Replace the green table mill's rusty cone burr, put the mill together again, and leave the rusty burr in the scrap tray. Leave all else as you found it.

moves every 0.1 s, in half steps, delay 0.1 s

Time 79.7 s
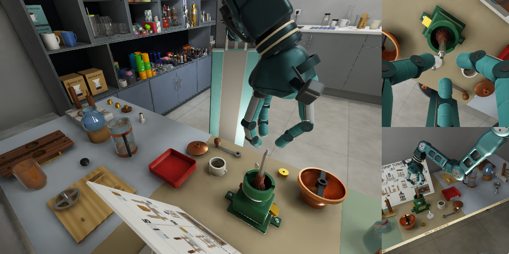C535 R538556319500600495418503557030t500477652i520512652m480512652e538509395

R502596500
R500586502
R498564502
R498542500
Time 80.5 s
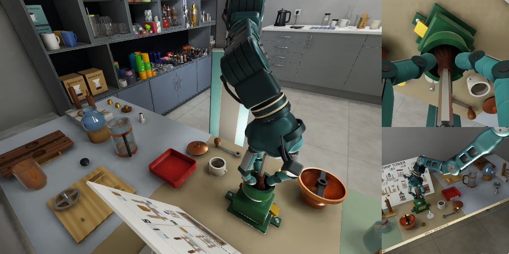C535 R539580318500600500418500557026t500479652i519511652m481511652e538505390

Rt500505500i496498500m504498500
Rt500505500i496498500m504498500
Rt500501500i496498500m504498500
Rt500499500i496497500m504498500
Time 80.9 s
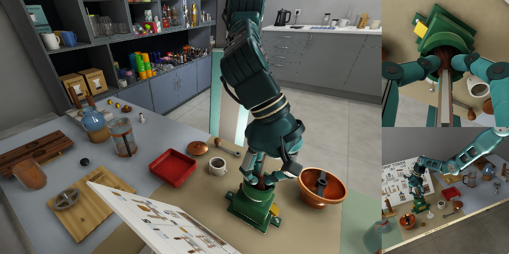C535 R539580318500600500418500557016t500484653i514508653m486508653e538505390

Rt500505498i495497498m505497498
R500498500t500512495i488493493m512493493
R502488500t500518491i482489487m518489487
R500474500i481489487m519489487
R500454500
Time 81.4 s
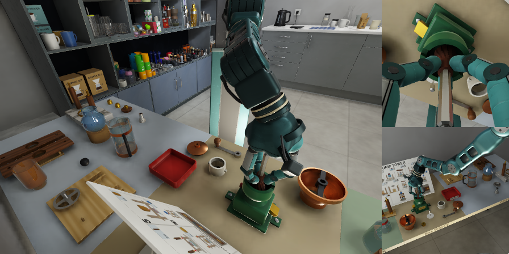C535 R539579318500600500418500557012t500486652i513507652m487507652e538505390

R500436500
R500420500
R500406500
R500402500
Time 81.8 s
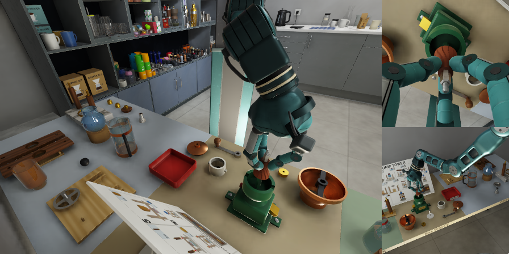C535 R539567318500600500418500557012t500486652i512507652m488507652e538507392

R498404502
R487416509502504500500
R472434517502508500500
R449470531502512500500
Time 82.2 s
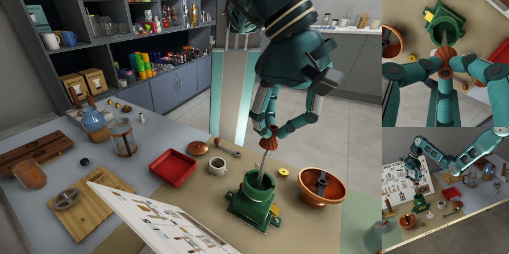C535 R538547318500600500419500558012t500486652i512507652m488507652e537506391

R430504545500514500500
R421534554500514500500
R419550554500516500500
R421560550500516500500
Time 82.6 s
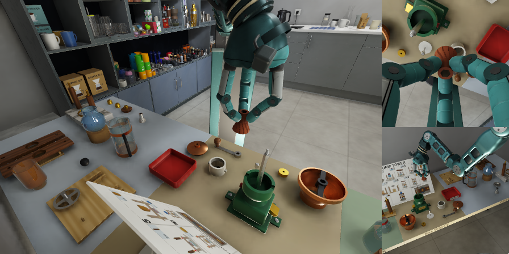C535 R524546327500600500425500566012t500486652i512507652m488507652e532510397

R424564548500516500500
R426570547502516500500
R428572547502514502500
R430572547500514502500
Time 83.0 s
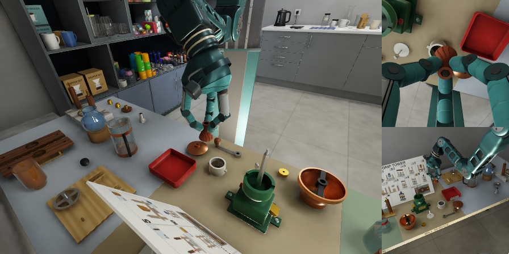C535 R507560338501600500433501574012t500486652i512507652m488507652e528514407

R430574545500516502500
R432578543500516500500
R438580540500514500500
R451580531500512502500
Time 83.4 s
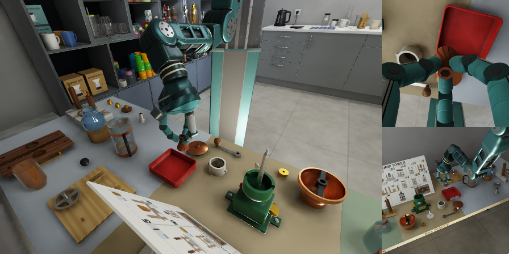C535 R492576348501600500442500581012t500486652i512507652m488507652e523515413

R468574521500510502500
R485552510i482488488m518488488
R496530502i482488488m518488488
Ri482488488m517488488
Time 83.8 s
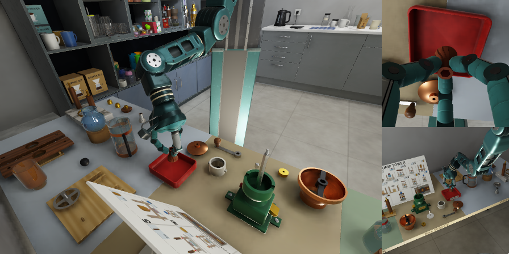C535 R485591353501600501448500585012t500486652i512507652m488507652e519513413

R500502500i482488488m517488488
Ri482488488m517488488
Ri482488488m517488488
R500502500i482488488m517488488
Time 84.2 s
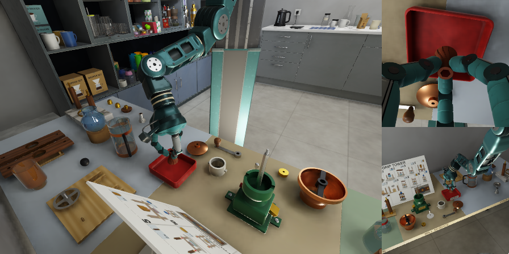C535 R485593353500600500448500585012t500486652i512507652m488507652e518513412

R500514500i482488488m517488488
R498526500498500500500i482488488m517488488
R498530498i482488488m517488489
R500530500i482488488m517488489
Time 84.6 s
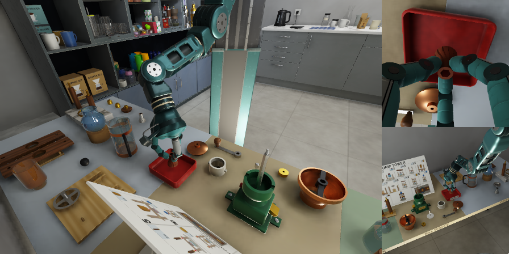C535 R484597353500600500448500585012t500486652i512507652m488507652e517512411

R500524500i482488488m517488489
R500518500t500512494i487491492m513491492
R500508500t500504498i495497497m505497497
R500504500t500499500i501500500m499500500
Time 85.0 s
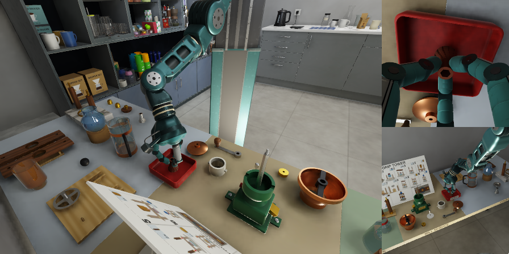C535 R484602352500600500448500585012t500486652i513507652m487507652e514509408

Rt500499500
Rt500498500i501501500m499501500
Rt500498500i502501500m499501500
Rt500494500i505503500m495503500
Rt500493500i506503500m494504500
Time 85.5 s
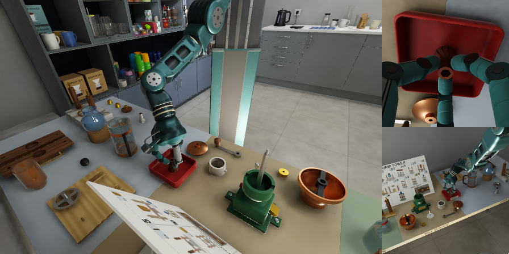C535 R484602352500600500448500585017t500483653i515509652m485509652e513508408

R500496500m495503500
R500484500
R498470504500502500500
R494460517496510502500
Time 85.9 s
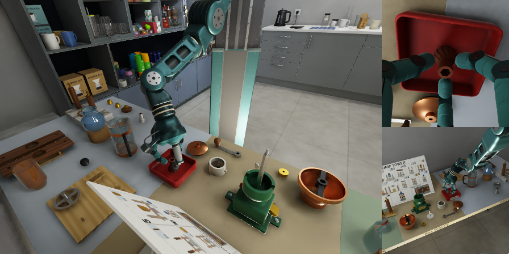C535 R484601352500600500448500585030t500476653i520512652m480512652e514510409

R487458533493518507500
R480464558489526509500
R473474577485532512500
R468484588485534512500
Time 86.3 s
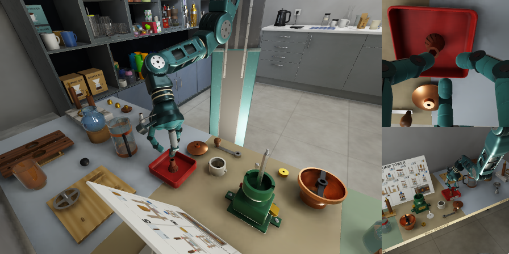C535 R481592359496600495458503591031t500476653i520512652m479512652e524518421

R466490588485534512500
R466496586485534514500
R466502586487534513500
R466504586487534515500
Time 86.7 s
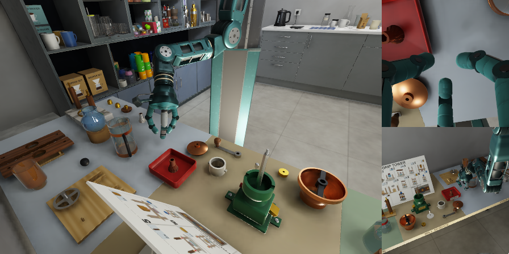C535 R474590377485598485482512598031t500476653i520512652m479512652e536524437

R466504586487532515500
R466506588489532515500
R466506586492534517500
R468504584492534517500
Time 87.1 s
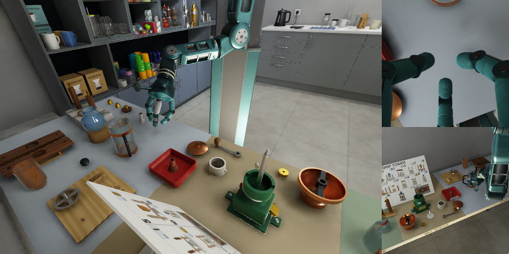C535 R466590396470594481504521598031t500476653i520512652m479512652e545526444

R468500584492532517500
R466494584492532517500
R466492584492534519500
R471492577492534519500
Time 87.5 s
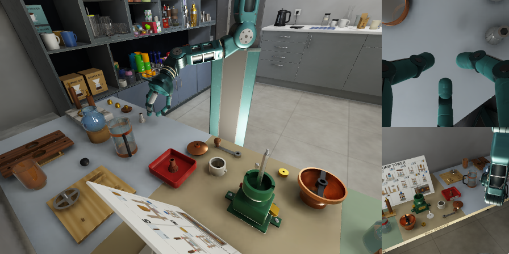C535 R459590414455588484525530592031t500476653i520512652m479512652e552526445

R474492567492530517500
R481494550491524513500
R487498533493520511500
R494500517
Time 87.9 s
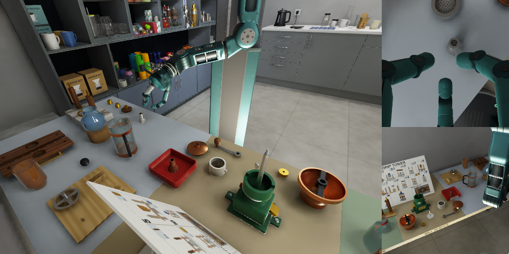C535 R453588429442581489540540582031t500476653i520512652m479512652e555526444

hold
hold
hold
hold
hold
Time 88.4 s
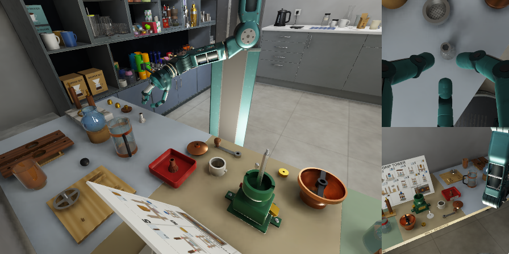C535 R452588431439579491543542580031t500476653i520512652m479512652e555526444

R500498498
hold
R500500498
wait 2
R496502498503498492500
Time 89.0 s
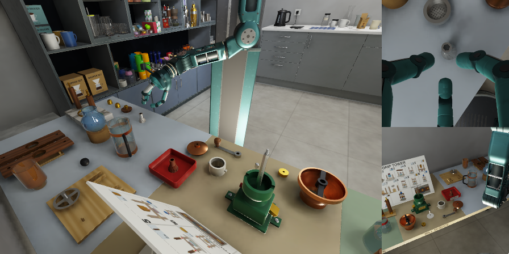C535 R452588431439579491543542580031t500476653i520512652m479512652e555526444

R492504499506496483500
R486508497508492475500
R482512498509490471500
R478516498511490467500
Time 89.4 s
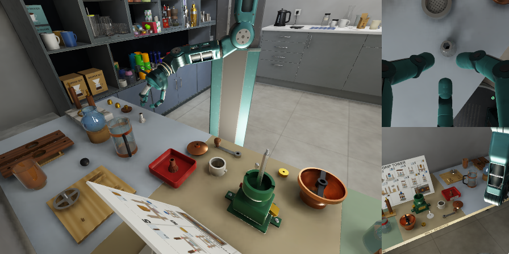C535 R450589430451587493544532584031t500476653i520512652m479512652e551526445

R474518499509490465500
R470518497509490467500
R470518497509490467500
R474518497507490467500
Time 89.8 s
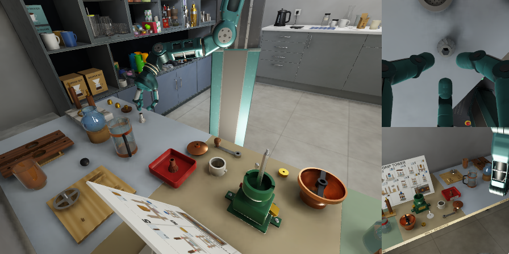C535 R445594430474597497544515589031t500476653i520512652m479512652e534524445

R478516496507488467500
R484516498505490471500
R490516499502492478500
R496520500501496488500
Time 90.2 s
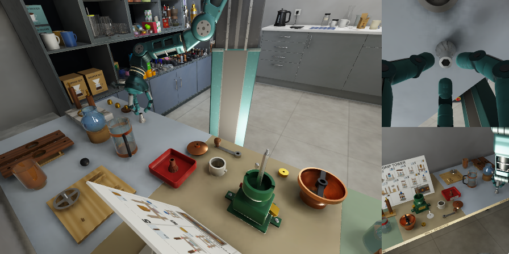C535 R441598430497600500539502592031t500476653i520512652m479512652e514518445

R500522500
R502520500
R502512500t500503500i498499500m502499500
R500506500t500505500i496498500m504498500
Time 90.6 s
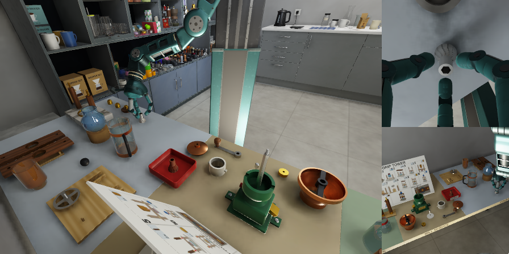C535 R441602430500600500538500593031t500476653i520512652m479512652e507514445

R498504500t500505500
Rt500505500i496498500m504498500
Rt500505500i496498500m504498500
Rt500505500i496498500m504498500
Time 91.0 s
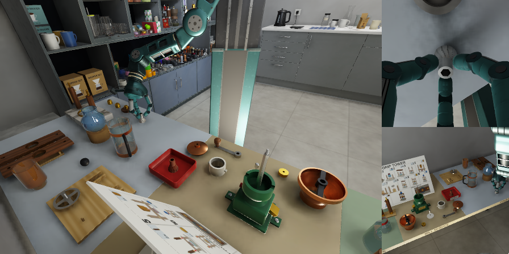C535 R441603430500600500538500593020t500482653i516509652m483510652e506514445

Rt500505500i496498500m504498500
Rt500501500i496497500m502499500
Rt500504497i495497497m505497497
Rt500510494i488493492m513493492
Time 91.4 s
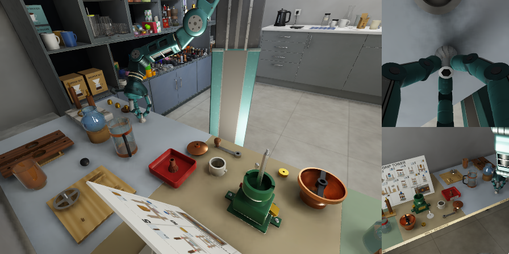C535 R441602430500600500538500593015t500485653i514508653m485508653e506514445

Rt500516491i481489487m519489487
R500500500t500516492m520489488
hold
R500500500
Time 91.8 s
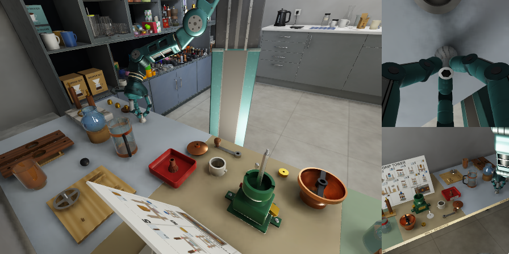C535 R441603430500600500538500593012t500487652i513507652m487508651e506514445

Ri481489488
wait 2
R502486502
R504470498
R515454485499494506500
